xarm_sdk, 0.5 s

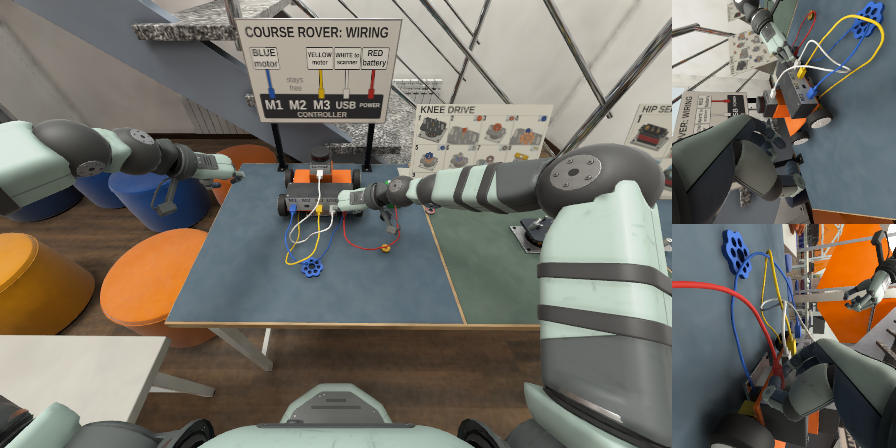R 599 -23 76, 56 16 -81, -8 99 14, 0, tips 21 30 91, 15 48 92, 6 38 53, -8 36 47. L 562 265 198, 48 23 -85, -43 90 0, 11, tips 14 -23 91, 14 -56 91, 6 -37 63, -8 -34 55. Base. Head 0 49. Camera 129 2 546, 66 0 -75, 0 -100 0
right.set_servo_cartesian([598.5, -23.1, 76.4, 170.2, 34.5, 179.2])
right.set_gripper_position(2)
right.move_thumb(20.9, 29.8, 90.5)
right.move_index(15.4, 47.5, 91.7)
right.move_middle(5.8, 37.6, 52.7)
right.move_ring(-8.5, 35.9, 47.2)
left.set_servo_cartesian([562.3, 265.5, 198.4, -180.0, 32.0, -154.8])
left.set_gripper_position(118)
left.move_thumb(13.9, -22.6, 90.6)
left.move_index(14.4, -56.0, 91.4)
left.move_middle(5.5, -36.8, 62.7)
left.move_ring(-8.3, -33.9, 55.5)
base.move(0.0, 0.0, 0.0)
head.move(0.0, 48.7)

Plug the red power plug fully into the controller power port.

right.set_servo_cartesian([605.0, -26.2, 76.7, 170.2, 35.0, 178.6])
right.set_gripper_position(0)
right.move_thumb(17.9, 50.8, 75.5)
right.move_index(20.3, 27.0, 75.4)
right.move_middle(5.8, 37.5, 53.3)
right.move_ring(-8.5, 35.2, 48.0)
left.set_servo_cartesian([564.2, 265.1, 197.4, -180.1, 31.9, -154.8])
left.set_gripper_position(121)
left.move_thumb(14.0, -21.8, 90.9)
left.move_index(14.5, -56.4, 91.5)
left.move_middle(5.5, -36.8, 62.8)
left.move_ring(-8.3, -34.0, 55.5)
base.move(-0.1, 0.0, 0.0)
